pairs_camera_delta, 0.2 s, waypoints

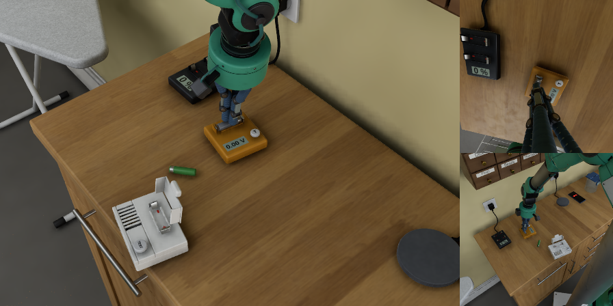R 1 -70 1063, -8 53 85, 100 5 6, 2. Camera 791, -3 -67 -74

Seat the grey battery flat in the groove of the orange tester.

position x=+0 y=+4 z=+4 grip=-2
